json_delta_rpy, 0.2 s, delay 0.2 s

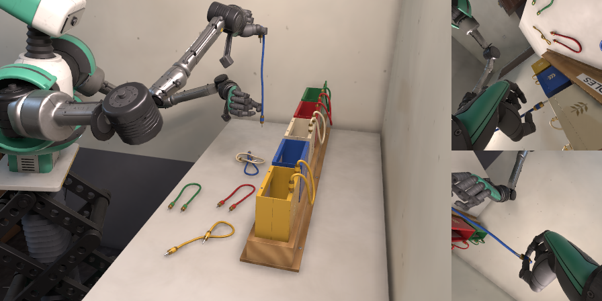R 632 24 443, 89 43 -18, -45 88 -14, 1, tips 18 35 106, 19 56 109, 6 45 63, -10 43 57, -22 42 52. L 632 30 208, 77 -64 -5, 64 77 -2, 11, tips 17 -29 107, 17 -65 108, 6 -43 75, -10 -40 66, -22 -39 59. Base. Camera 388 -1157 641, 11 90 -42, 99 -12 -1

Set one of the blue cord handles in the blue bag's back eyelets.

{"right": {"grip": 0.00}, "left": {"position": {"x": 6.0, "y": -5.6, "z": -4.6}}}
